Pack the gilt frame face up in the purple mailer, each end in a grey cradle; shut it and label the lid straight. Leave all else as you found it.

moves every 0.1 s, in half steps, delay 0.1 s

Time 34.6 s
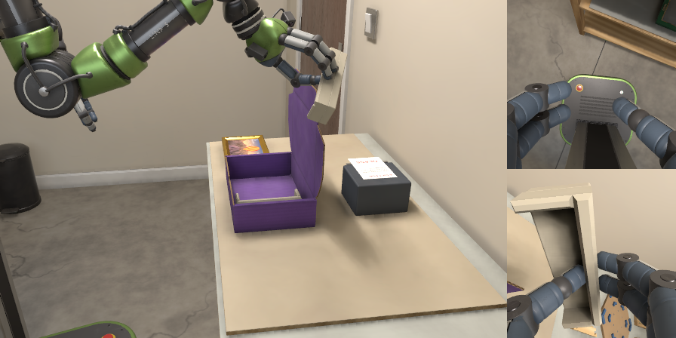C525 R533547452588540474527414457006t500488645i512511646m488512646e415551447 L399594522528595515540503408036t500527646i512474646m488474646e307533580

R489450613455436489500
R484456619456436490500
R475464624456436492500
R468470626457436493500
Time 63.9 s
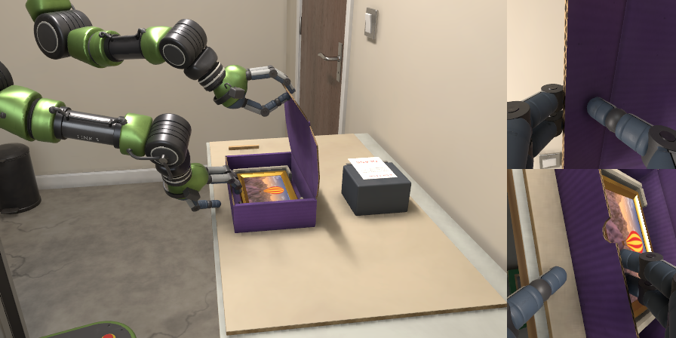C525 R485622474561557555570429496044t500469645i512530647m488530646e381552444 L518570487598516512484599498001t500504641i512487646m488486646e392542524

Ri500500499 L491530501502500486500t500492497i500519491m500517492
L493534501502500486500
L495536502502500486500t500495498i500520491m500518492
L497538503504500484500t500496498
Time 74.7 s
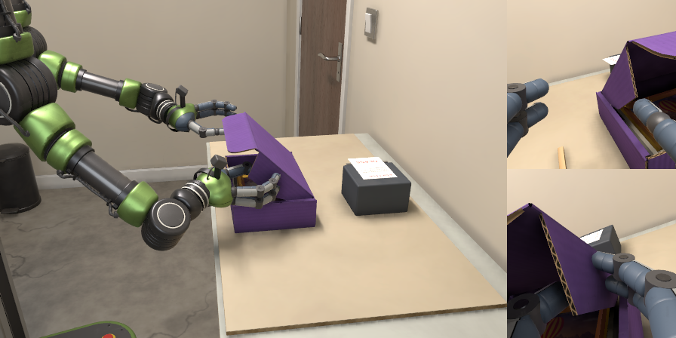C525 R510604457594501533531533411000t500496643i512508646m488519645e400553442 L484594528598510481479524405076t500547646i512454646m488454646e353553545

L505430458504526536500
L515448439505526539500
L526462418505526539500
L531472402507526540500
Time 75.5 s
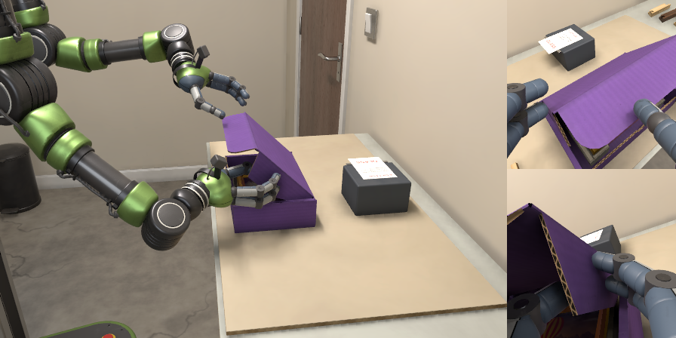C525 R510604457594501533531533411000t500496643i512508646m488519645e400553442 L489580501574553457445511417076t500547646i512454646m488454647e373551544

L502506449502508520500
Ri500483492m500499500
hold
L497500501
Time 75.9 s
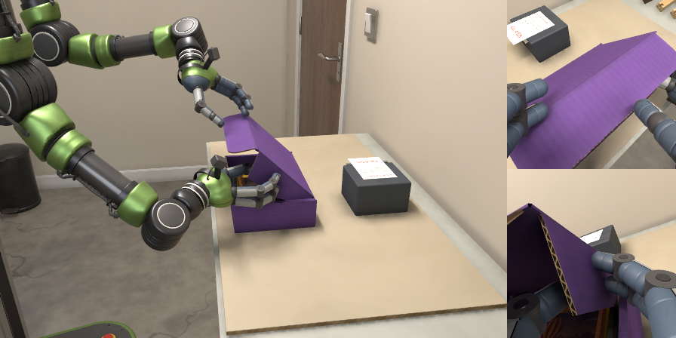C525 R510604457594501533531533411000t500496643i512508646m488519645e400553442 L490581492565561455440505420076t500547646i512454646m488454647e379550542

hold
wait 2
L504504502
Rt500510495i500487494m500499500 L510508502497500501500
Rt500503498i500495498 L519514502497500503500
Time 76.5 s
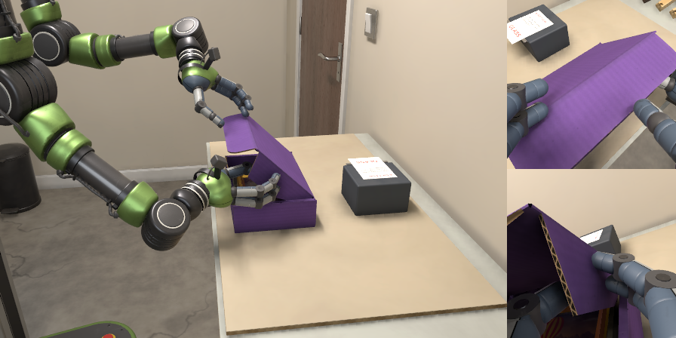C525 R510604457594501533531533411000t500496643i512508646m488519645e400553442 L490582493565561455440505420076t500547646i512454646m488454647e379549542

Rt500499500i500501500m500501500 L523518501494500504500
Rt500498500i500502500m500502500 L521518502
R497500501t500497500i500503500m500504500 L512516503
R487500499491498496500t500496500i500504500m500505500
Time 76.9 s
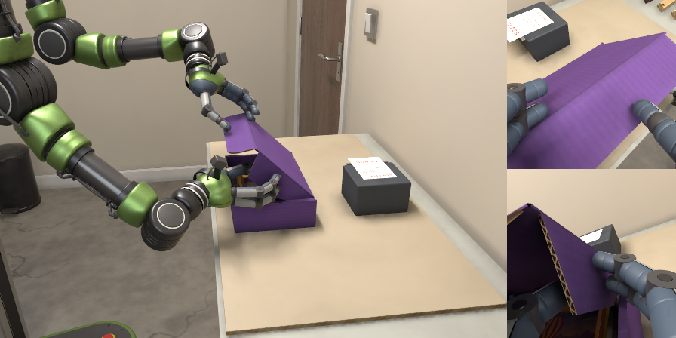C525 R510604457594502533531533411004t500494643i512510646m488520645e400553442 L494585493564561453440501420076t500547646i512454646m488454646e384548542

R473500497482498492500t500485501i500514500m500510501
R449502493466498488500t500485502i500511500m500508501
R432500486451500481500t500490501i500506500m500502501 Lm500501500
R429498472444500478500t500488501i500509500m500507501
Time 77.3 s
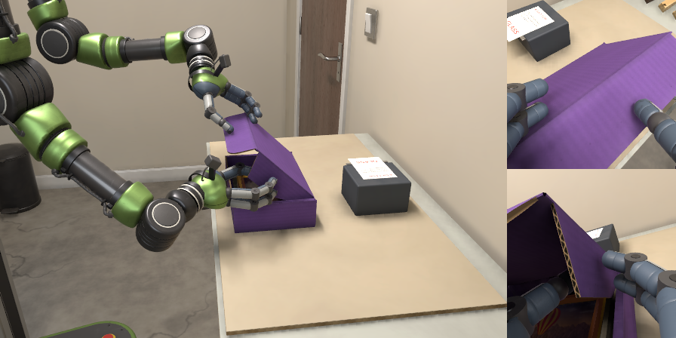C525 R505605456594501534533519408027t500481645i512521646m488529646e393553445 L495586493564561453440501420076t500547645i512454646m488454647e384548542

R439494454443500480500t500482500i500516500m500515500
R461490429450498485500t500483500m500514500
R481490412460498492500t500489500m500507500
R493498410476496505500i500505500m500499500
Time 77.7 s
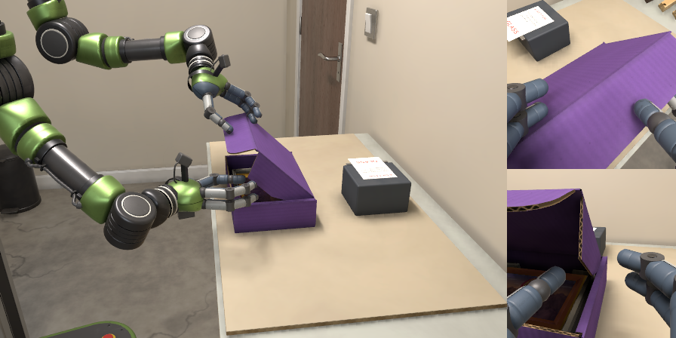C525 R495604447594502534534485407058t500463645i512535647m488541647e388552449 L495586493564561453440501420076t500547645i512454646m488453646e384548542

R494506421490496519500m500496500
R496510448506498531500i500501500
R497508477517500536500
R498502506527502538500
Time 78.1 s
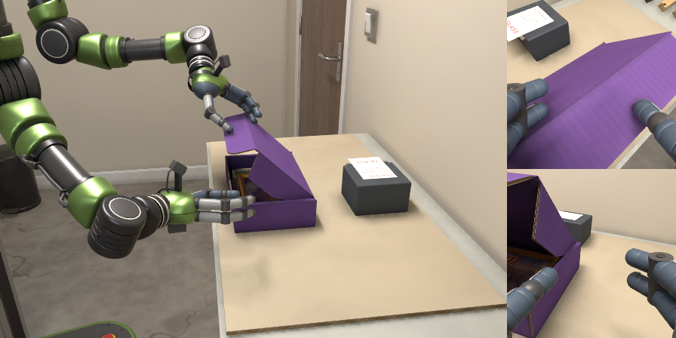C525 R495605435592514536538485409060t500461645i512538647m488539647e392553447 L495586493564561453440501420076t500547645i512454646m488454646e384548542

R497498527530500537500
R494496539529498539500 Lm500502500
R495496542525496539500
R502500531517492542500
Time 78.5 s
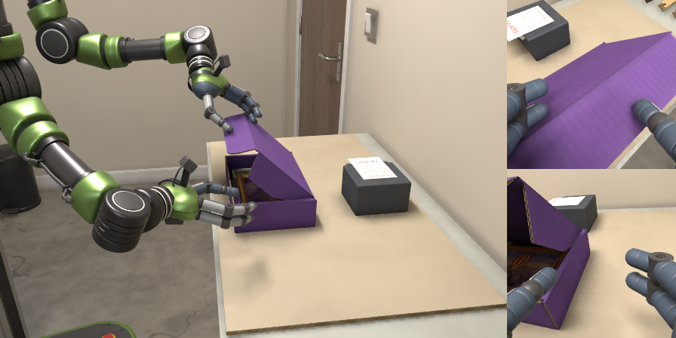C525 R494606439587529539538510408060t500461645i512538647m488538647e391553448 L495586493564561453440501420076t500547645i512454646m488454646e384548542

R512502518505490544500 Lm500502501
R529502497495488543500
R545502482485488541500
R567498470476490540500 Lm500502500
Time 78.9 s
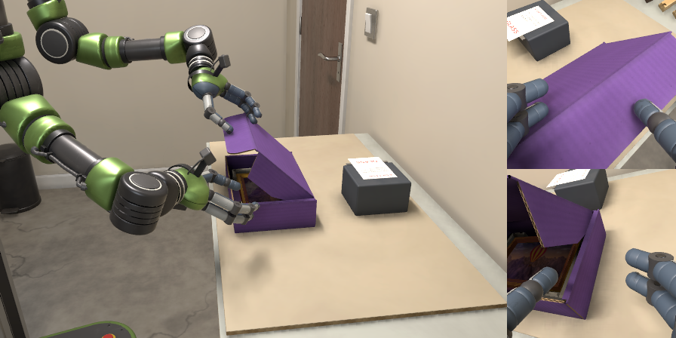C525 R497607442575549545539522411060t500461645i512538647m488538647e396553444 L495586493564561453440502420076t500547645i512454646m488454647e384548542

R585494469471494538500
R604488479468498534500
R616484497467502532500
R620482525467506527500
